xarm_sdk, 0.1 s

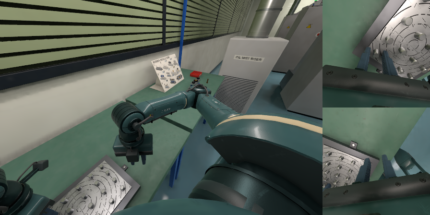R 302 -121 111, 1 0 -100, -60 -80 0, 28. L 373 164 40, -1 0 -100, -76 -65 1, 28. Base. Camera 96 -56 495, 62 -52 -59, -64 -77 0
right.set_servo_cartesian([301.6, -121.1, 111.3, -179.8, -0.3, -36.9])
right.set_gripper_position(219)
left.set_servo_cartesian([372.6, 164.0, 40.2, 179.6, 0.3, -49.2])
left.set_gripper_position(219)
base.move(0.0, 0.0, 0.0)

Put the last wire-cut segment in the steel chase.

right.set_servo_cartesian([301.6, -121.1, 111.4, -179.8, -0.4, -36.9])
left.set_servo_cartesian([372.6, 164.0, 51.2, 179.6, 0.3, -49.2])
base.move(-0.2, 0.1, 0.0)
